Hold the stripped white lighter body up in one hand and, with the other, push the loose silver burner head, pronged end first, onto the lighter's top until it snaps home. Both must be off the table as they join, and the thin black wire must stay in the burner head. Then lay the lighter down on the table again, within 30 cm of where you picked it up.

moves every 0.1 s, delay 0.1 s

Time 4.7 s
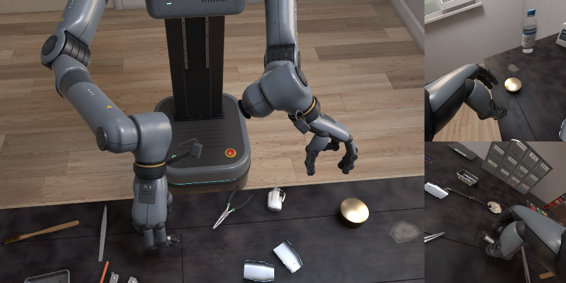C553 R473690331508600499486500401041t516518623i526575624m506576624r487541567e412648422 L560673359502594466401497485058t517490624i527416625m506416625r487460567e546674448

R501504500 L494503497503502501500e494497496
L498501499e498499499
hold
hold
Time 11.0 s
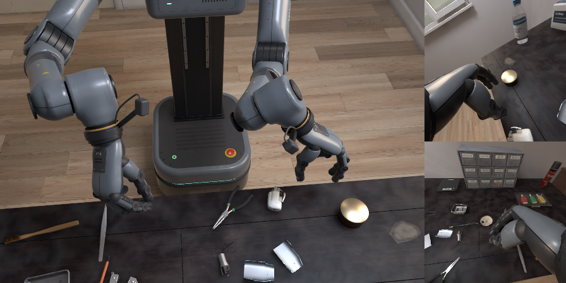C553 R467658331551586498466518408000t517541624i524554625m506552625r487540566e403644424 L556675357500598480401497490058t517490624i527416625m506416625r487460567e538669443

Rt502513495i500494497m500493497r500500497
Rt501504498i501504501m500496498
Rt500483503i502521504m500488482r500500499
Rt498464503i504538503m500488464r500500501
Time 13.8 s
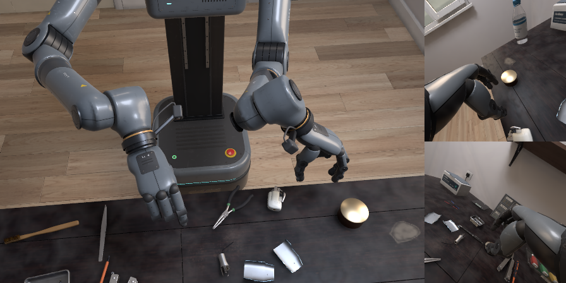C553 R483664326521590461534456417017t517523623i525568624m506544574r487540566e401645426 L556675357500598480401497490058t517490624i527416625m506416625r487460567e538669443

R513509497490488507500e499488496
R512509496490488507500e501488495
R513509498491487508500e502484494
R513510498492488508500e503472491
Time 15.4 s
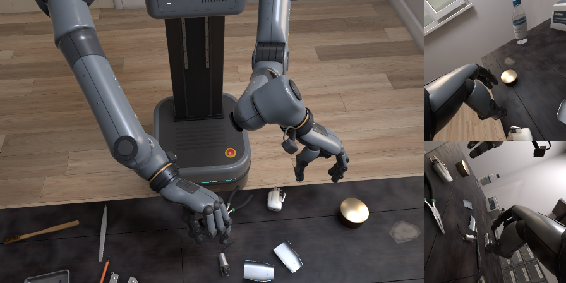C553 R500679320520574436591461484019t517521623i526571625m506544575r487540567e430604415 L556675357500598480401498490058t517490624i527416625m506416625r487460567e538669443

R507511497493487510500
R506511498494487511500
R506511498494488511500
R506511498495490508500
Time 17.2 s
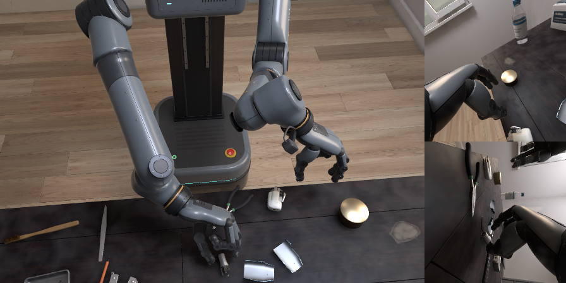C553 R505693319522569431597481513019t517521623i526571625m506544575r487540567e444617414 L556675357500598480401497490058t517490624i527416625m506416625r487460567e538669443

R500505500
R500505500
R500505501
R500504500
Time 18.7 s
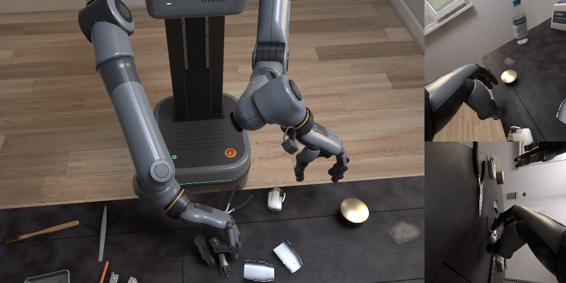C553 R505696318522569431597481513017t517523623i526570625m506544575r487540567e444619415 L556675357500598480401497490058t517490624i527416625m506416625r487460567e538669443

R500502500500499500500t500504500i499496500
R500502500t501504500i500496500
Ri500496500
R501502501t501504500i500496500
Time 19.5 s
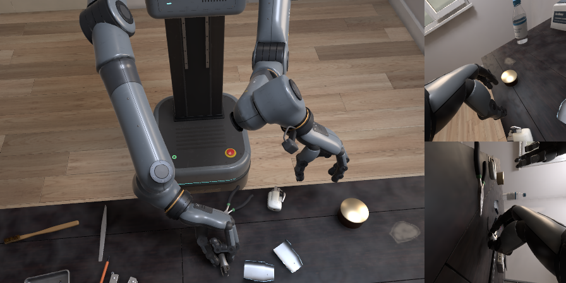C553 R506696319523569431597481513005t517531623i525561625m506544575r487540567e445620415 L556675357500598480401497490058t517490624i527416625m506416625r487460567e538669443

Rt500504500i499494500
Rt500502500i499494499
Rt501505498i500493497m500500499r500500499
Rt502512496i499487494m500500497r500500497
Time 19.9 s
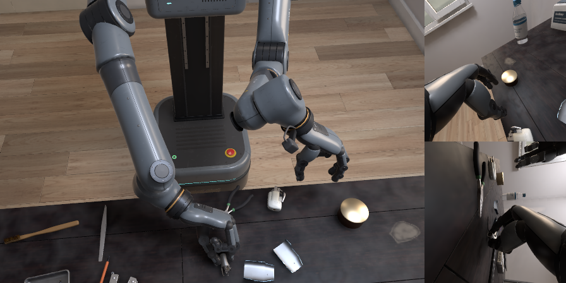C553 R506696319523569431597481514002t516533624i525559626m506544575r487540567e445620415 L556675357500598480401497490058t517490624i527416625m506416625r487460567e538669443

Rt503518494i499482492
Rm500500497r500500497
Rm500500497r500500497
Rm500500497r500500497
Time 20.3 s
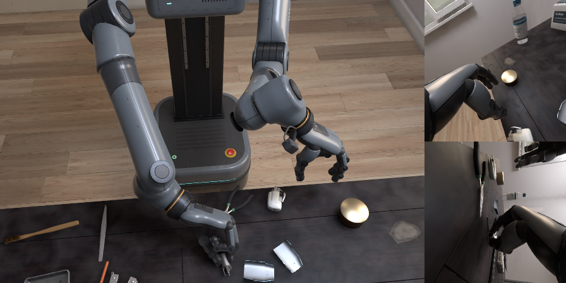C553 R506696319523569431597481513000t515535623i524558625m506544571r487540563e445620415 L556675357500598480401497490058t517490624i527416625m506416625r487460567e538669443

Rm500500497r500500497
R499500500
R499497500m500500497r500500497
R499490499t504514495i499485494m500500497
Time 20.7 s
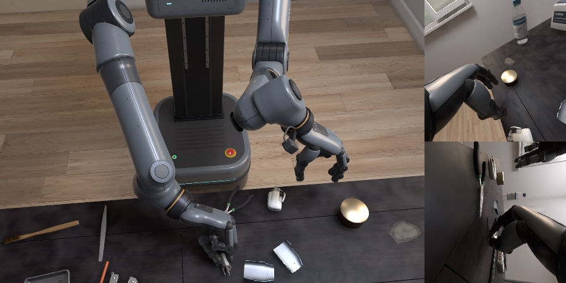C553 R506696319523569432597481513000t515535623i524558624m506544568r487540560e444619415 L556675357500598480401497490058t517490624i527416625m506416625r487460567e538669443

R499482499t504508498i499490497m500500497r500501497
R500477500t504506498i499493497m500500497
R500476501
R500478500i499492497m500501498r500501499
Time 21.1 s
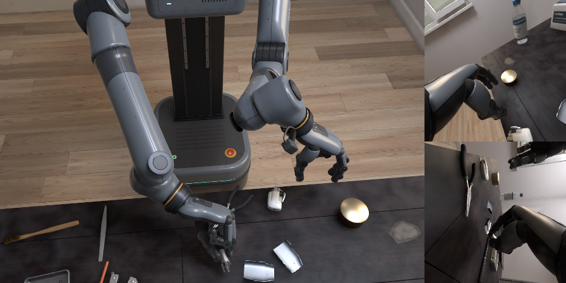C553 R505687319523569431597481513001t516534623i524558624m506544564r487541557e443612415 L556675357500598480401497490058t517490624i527416625m506416625r487460567e538669443

R500483499i499493498r500502499e496488501 L500500500
R500491500e497494500
Re499498500
hold
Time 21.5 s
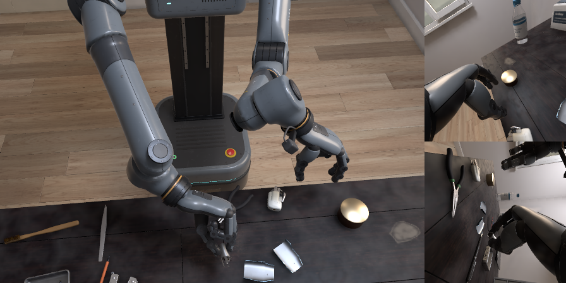C553 R505682319523569432597481514001t517534623i524558625m506545563r486543556e442608415 L556675357500598480401497490058t517490624i527416625m506416625r487460567e538669443

hold
R499496500503502497500
R498491500506503494500
R496486500508503490500
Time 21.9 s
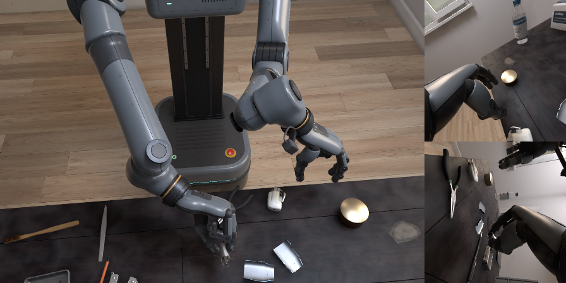C553 R505680319524571434597476510001t517534623i524558625m506545563r486543556e441608415 L556675357500598480401497490058t517490624i527416625m506416625r487460567e538669443

R494483500510503488500
R492481500511503487500
R492479500511503486500
R491478500511503486500
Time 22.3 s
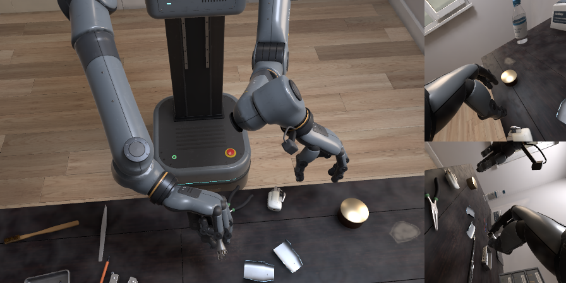C553 R502672319536575445590457500001t517534623i524558625m506545563r486543556e436606415 L556675357500598480401497490058t517490624i527416625m506416625r487460567e538669443

R491478501511503486500
R491477501511502486500
R490475501511502486500
R489475501511502486500
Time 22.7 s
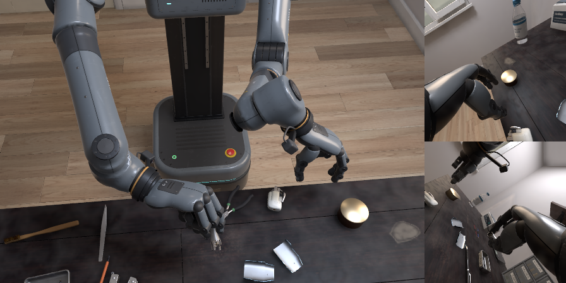C553 R498662320550574456579440488001t517534623i524558625m506545563r486543556e430604415 L556675357500598480401497490058t517490624i527416625m506416625r487460567e538669443

R490475501511501485500
R490476501511501485500
R489476502510501486500
R489477502510501486500 L499500499503501500500
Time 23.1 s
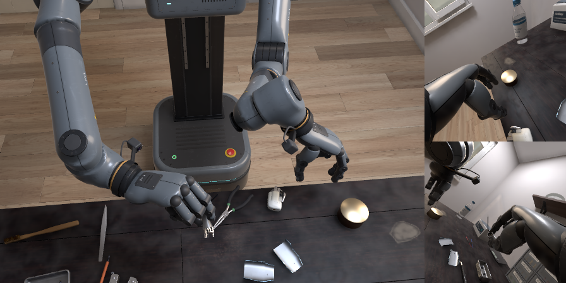C553 R494651321565568466564427476001t517534623i524558625m506545563r486543556e424603416 L556675357500598480401497490058t517490624i527416625m506416625r487460567e538669443

R489477502510500485500 L496501497507503500500e492492494
R489479501510499485500 L489503494510505500500e484487491
R490480501510499484500 L481506492512506499500e483483490
R490481501509499484500 L476508492512507499500e485481489
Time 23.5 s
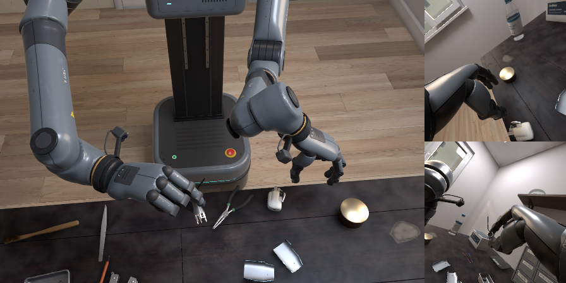C553 R490640321580556477546419464001t517534623i524558625m506545563r486543556e420604416 L551676355499600494400499496058t517490624i527416625m506416625r487460567e533664439

R491483501509499485500 L473511492512508499500e487481490
R492486501509498485500 L473515492512508499500e492481489
R493489501508498485500 L475517493512508499500e495481489
R495493500506498486500t501509498i499491497 L481517495509506500500e497485492
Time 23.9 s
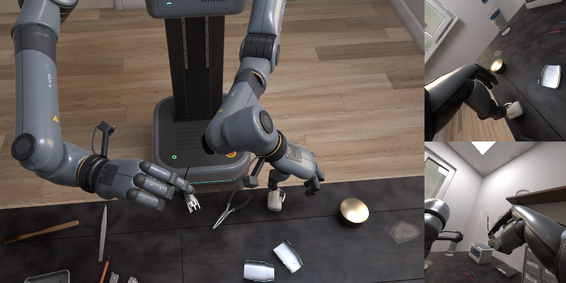C553 R486633322591539485528416454001t517534623i524558625m506545563r486543556e417608416 L540683352502599513400501508058t517490624i527416625m506416625r487460567e529655435

R497496500505498489500t501508498i499492497 L487516497506504500500e498490495
R499498500504498492500t502508498 L492514498503502500500e500495497
R500499500502499494500 L495511499e500499499
R500500501501499497500 L498506500
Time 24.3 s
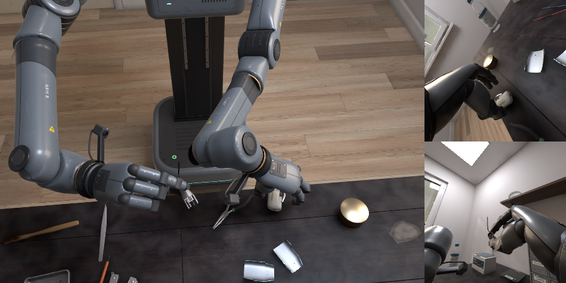C553 R486632322596527489518415450001t516534623i524558625m506545563r486543556e418613416 L535689352503598519401500512058t517490624i527416625m506416625r487460567e528652433

hold
hold
hold
L500500500500501500500
L499501498500504500500
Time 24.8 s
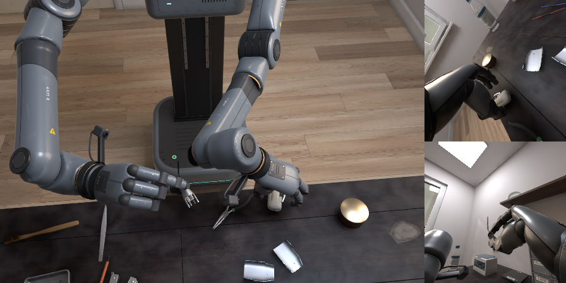C553 R485632322596526490518415450001t516534623i524558625m506545563r486543556e418613415 L535690352502598519401500512058t517490624i527416625m506416625r487460567e528653433

L498502497500507500500e506505502
L497503498500508500500
L498505499
R500500500 L499505500e505501500
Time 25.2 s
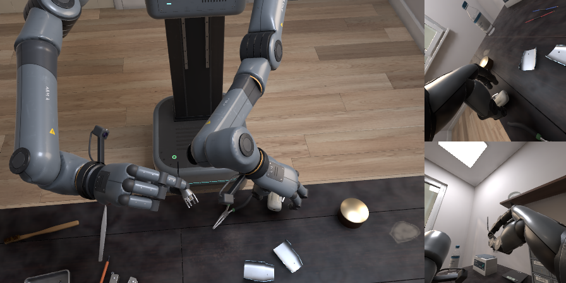C553 R485632322596526490518415450001t516534623i524558625m506545563r486543556e418613415 L534691351504598519402500522058t517490624i527416625m506416625r487460567e530655434

L500504500e506500499
L501505500e504501500
L500505500
L500505500
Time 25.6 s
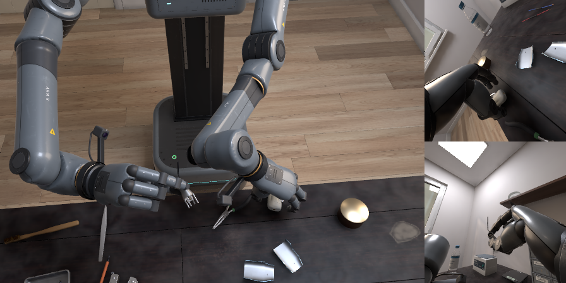C553 R485632322596526490518415450001t516534623i524558625m506545563r486543556e418614415 L534693351504598519402500522058t517490624i527416625m506416625r487460567e531655434

L500505500
L500505500
L500505500
L500505500
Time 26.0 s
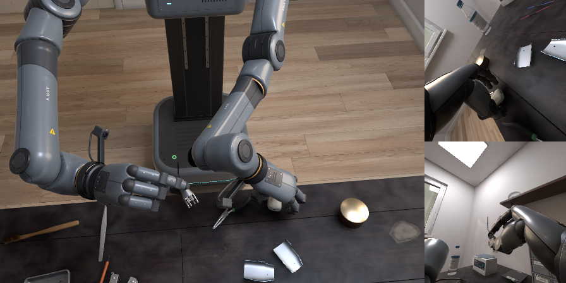C553 R485632322596526490518415450001t516534623i524558625m506545563r486543556e418613415 L534695350504598519402500522058t517490624i527416625m506416625r487460567e531655434

L500505501e504501500
L500504501e505501500
L500500500e498500500
Le496500500
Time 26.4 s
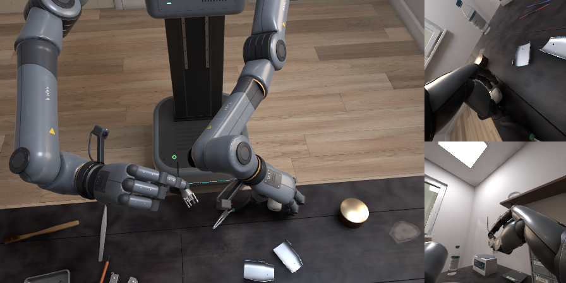C553 R485632322596526490518415450001t516534623i524558625m506545563r486543556e418613415 L534697351505598518402501522058t517490624i527415625m506416625r487460567e531655434

hold
hold
hold
hold
L501500501t500495500i500504500m500505500
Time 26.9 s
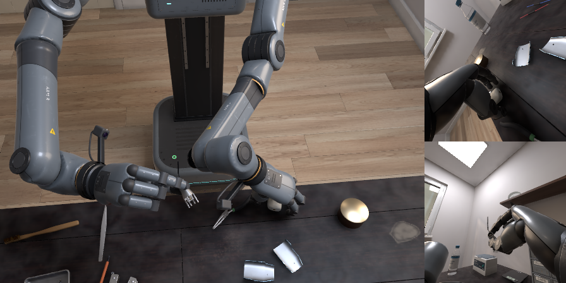C553 R485632322596526490518415450001t516534623i524558625m506545563r486543556e418613415 L534696350504598519402500522058t517490624i527416625m506416625r487460567e531655434

L502500501i500505500
L503500501t500495500m500505500
Lt500496500i500505500m500506500
Lt500496500i500505500m500506500
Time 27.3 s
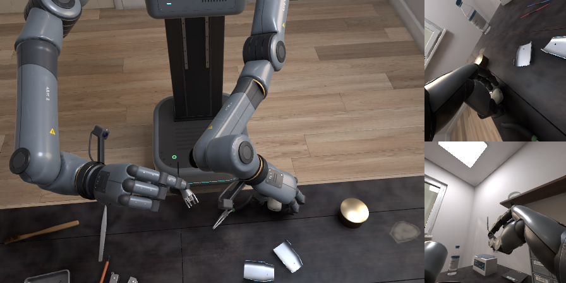C553 R485632322596526490518415450001t516534623i524558625m506545563r486543556e418613415 L535696351504598519402500522047t517485624i526421625m506422625r487460567e532656435

Lt500496500i500505500m500506500
Lt500496500i500505500m500506500
Lt500496500i500505500m500506500
Lt500496500i499505500m500506500
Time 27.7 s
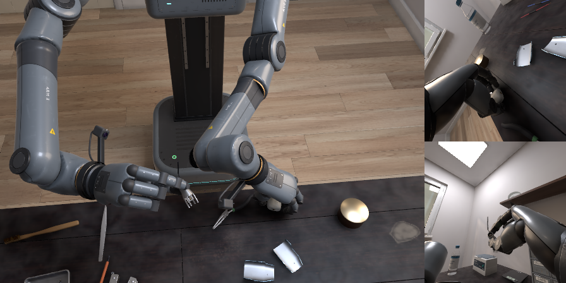C553 R485632322596526490518415450001t516534623i524558625m506545563r486543556e418613415 L535696351504598519402500522036t517481624i526426625m506430625r487460567e532656435

Lt500496500i499505500m500506500
L500501501t500501500i499506500m500501500
L500502501i499506500m500500499
Li499506500
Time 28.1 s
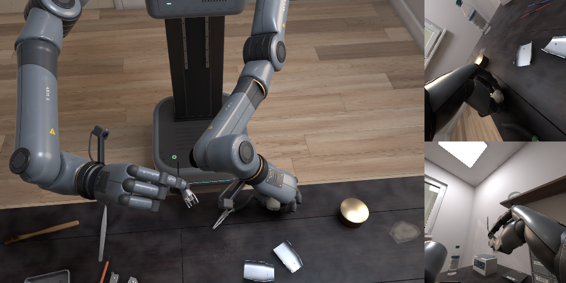C553 R485632322596526490518415450001t516534623i524558625m506545563r486543556e418613415 L535696351504598518402500522033t517481624i525432625m506431625r487460567e532656435

Rt503509498i499493498 L500503500i499506500
Li499507500
Lt500498500i500503499
Lt500491499i500505498m500503499r500500499
